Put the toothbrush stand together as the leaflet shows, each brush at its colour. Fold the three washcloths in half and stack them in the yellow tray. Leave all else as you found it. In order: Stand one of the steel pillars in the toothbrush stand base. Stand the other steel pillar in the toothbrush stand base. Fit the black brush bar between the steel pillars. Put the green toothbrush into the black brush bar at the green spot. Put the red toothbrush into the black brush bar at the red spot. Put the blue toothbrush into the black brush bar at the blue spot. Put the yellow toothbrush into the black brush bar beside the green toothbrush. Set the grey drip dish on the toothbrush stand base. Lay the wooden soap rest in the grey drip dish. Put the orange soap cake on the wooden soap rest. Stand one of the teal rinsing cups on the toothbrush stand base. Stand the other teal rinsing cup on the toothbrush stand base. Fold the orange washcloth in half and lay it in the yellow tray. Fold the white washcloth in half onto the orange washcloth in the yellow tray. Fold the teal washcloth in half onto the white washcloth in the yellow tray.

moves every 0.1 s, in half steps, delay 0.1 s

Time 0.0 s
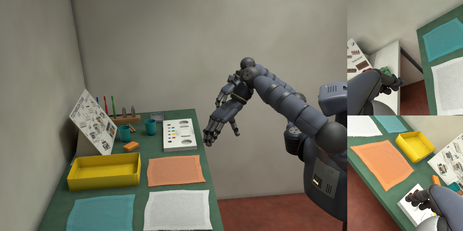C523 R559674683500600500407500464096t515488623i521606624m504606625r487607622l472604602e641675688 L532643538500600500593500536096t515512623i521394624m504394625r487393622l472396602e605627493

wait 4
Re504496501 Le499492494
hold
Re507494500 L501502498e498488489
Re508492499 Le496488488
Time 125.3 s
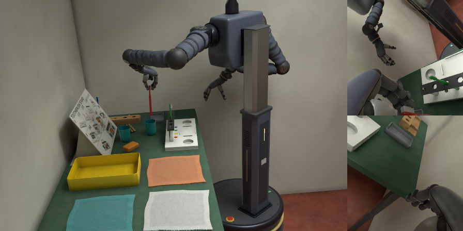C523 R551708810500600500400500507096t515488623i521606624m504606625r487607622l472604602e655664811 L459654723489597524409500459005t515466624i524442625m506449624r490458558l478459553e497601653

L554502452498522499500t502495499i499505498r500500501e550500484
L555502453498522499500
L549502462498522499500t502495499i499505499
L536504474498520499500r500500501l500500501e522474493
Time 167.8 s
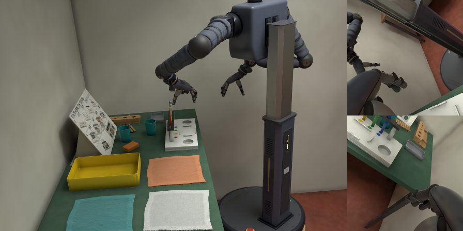C523 R576692782500600500400500507096t515488623i521606624m504606625r487607622l472604602e680649783 L500667701491594534405502469096t515509624i524399626m507397625r490460566l479460560e520583625

L484498536495468497500i500498500e488506506
L484498536495468497500i500498500e487506508
L484496536495468497500e484500508
L484496536494468498500e484500508
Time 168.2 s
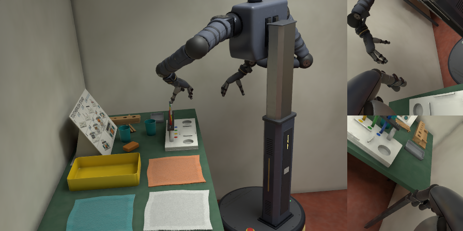C523 R575692782500600500400500507096t515488623i521606624m504606625r487607622l472604602e680649783 L497667707487595528414503450096t515509624i524397625m507397625r490460566l479460560e518584626

L484498536494470498500
L484496536495470497500
L484498536493468495500
L483498537493468495500
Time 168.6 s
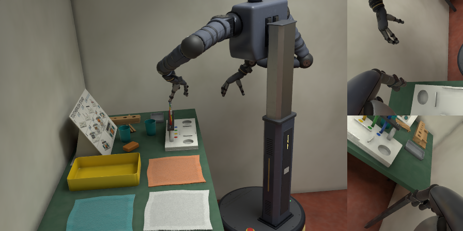C523 R576693782500600500400500507096t515488623i521606624m504606625r487607622l472604602e680648783 L493666716484597518430502429096t515509624i524397625m507397625r490460566l479460560e512583629

L483498537494468498500
L483496534494468498500
L483498537498468496500
L482502539500468497500
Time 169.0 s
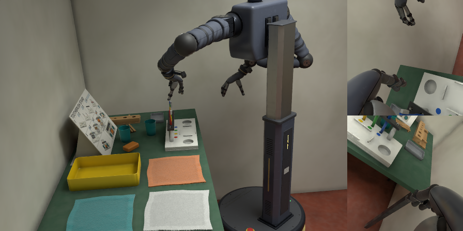C523 R576693782500600500400500507096t515488623i521606624m504606625r487607622l472604602e680648783 L490666722483598511447500416096t515509624i524397625m507397625r490460566l479460560e507582632

L481504538500470497500
L479502539501470496500
L479502539501468496500
L482504539501468496500
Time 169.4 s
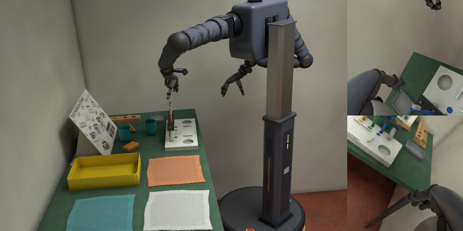C523 R575692782500600500400500507096t515488623i521606624m504606625r487607622l472604602e680648783 L485667732484598506470501405096t515509624i524397625m507397625r490460566l479460560e498581639

L482502539500470497500
L481502538500470497500
L479502539501468496500
L479504539501468496500
